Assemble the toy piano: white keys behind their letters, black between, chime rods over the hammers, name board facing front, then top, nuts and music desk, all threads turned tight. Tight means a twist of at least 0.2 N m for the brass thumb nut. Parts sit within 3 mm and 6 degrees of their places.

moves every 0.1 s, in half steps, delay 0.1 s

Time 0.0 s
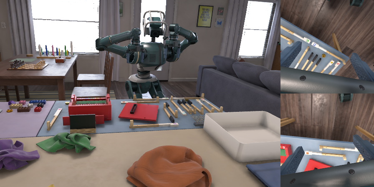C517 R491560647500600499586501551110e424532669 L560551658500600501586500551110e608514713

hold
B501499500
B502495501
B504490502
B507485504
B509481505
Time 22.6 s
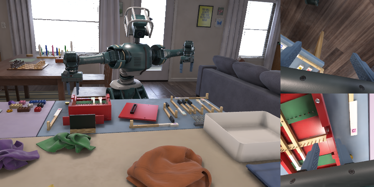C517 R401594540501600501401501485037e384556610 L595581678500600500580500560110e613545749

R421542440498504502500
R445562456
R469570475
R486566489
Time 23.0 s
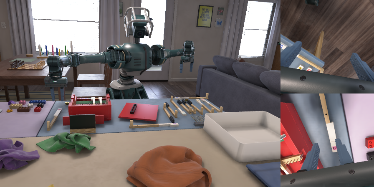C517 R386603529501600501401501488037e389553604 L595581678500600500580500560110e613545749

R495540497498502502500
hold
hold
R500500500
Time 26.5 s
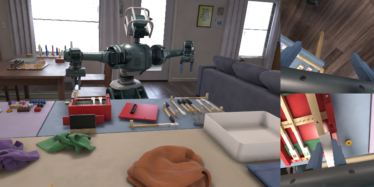C517 R406594562500600500402500479021e376550631 L595581678500600500580500560110e613545749

hold
hold
hold
R500516502
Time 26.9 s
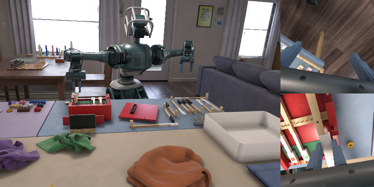C517 R406596562501600499402500479021e375550631 L595581678500600500580500560110e613545749

R500532502500502502500
R500542502
R500542500
R500540500
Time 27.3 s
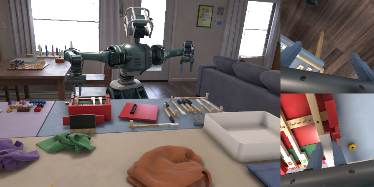C517 R406604563500600500402500480021e375549632 L595581678500600500580500560110e613545749

R500534500
R500526500
R500522500
R500512500
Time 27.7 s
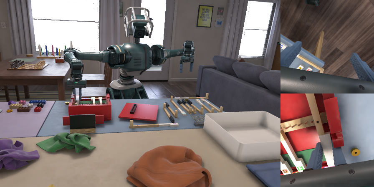C517 R406610563500600500402500480021e375549632 L595581678500600500580500560110e613545749

hold
R500500500
hold
R500500500500500500510
R500500500500500500507
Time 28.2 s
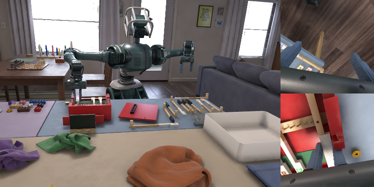C517 R406610563500600500402500480027e375549632 L595581678500600500580500560110e613545749

hold
hold
hold
hold
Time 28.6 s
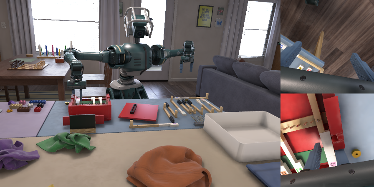C517 R406610563500600500402500480028e375549632 L595581678500600500580500560110e613545749

R500466502 L496500480500488500460
R503428504e499506504 L492504459500472500460
R507398507e500506500 L485524434500456500460
R512388510 L482546416500444500460
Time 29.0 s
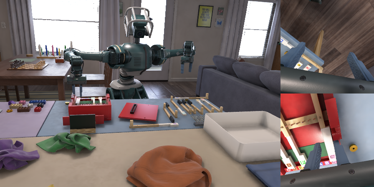C517 R406598563500600499402500480028e375550632 L594583671500600500568500574086e616543741

R511398512502500500500e504484491 L479558404500438500460e519488400
R508422511e504474491 L479562400498436502460
R505456505e503476495 L477560401498434500460
L477560403498436500467
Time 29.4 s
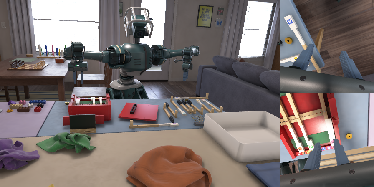C517 R408581565500600500402500480028e376546631 L589595651500600501528499596050e619542720

L479560402498436500500
L480558408498440500500
L484550428498452500500
L489540453498468500500
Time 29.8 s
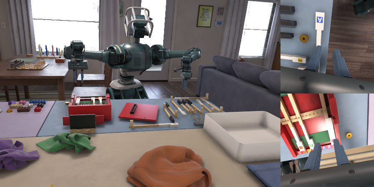C517 R408581565500600500402500480028e376545631 L585607633500600501487499599026e617545700

L496522478498484500500
L500508492
hold
L500500500
L502502500
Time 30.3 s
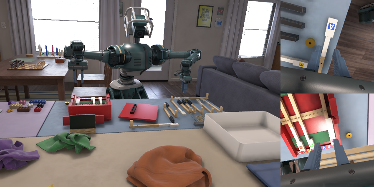C517 R408581565500600500402500480028e376545631 L584610630500600500480500598026e616547698

L510518500
L519534502
L521542502500502500500
L518540501
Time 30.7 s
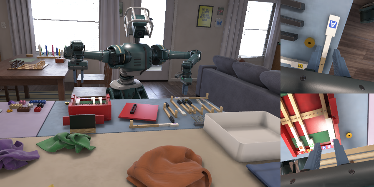C517 R408581565500600500402500480028e376545631 L587616630500600500481500598026e617550699

L510538500
L504532501
L500518500
hold
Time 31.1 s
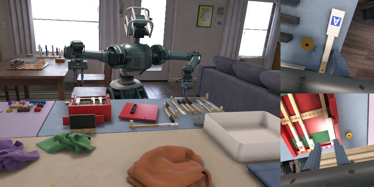C517 R408581565500600500402500480028e376545631 L588622630500600500481500598026e617553699

L500500500
L500500500498500500474
hold
L500500500500500500500
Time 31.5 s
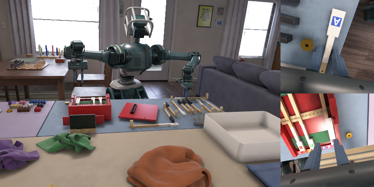C517 R408581565500600500402500480028e376545631 L588622630500600499481501598014e617553699

hold
hold
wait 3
L500476500
L500448502
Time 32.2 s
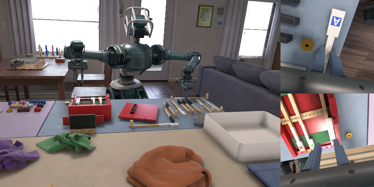C517 R408581565500600500402500480028e376545631 L588621630500600500481500598012e617552699

L500420500e499456504
L498406500e500454508
L498400500e497456505
L500402502e497460507
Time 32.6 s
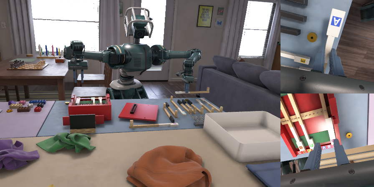C517 R408581565500600500402500480028e376546630 L588602630500600499481501598012e617543701

L500420502e496468503
L500442500e496474501
L500470500
L500490500
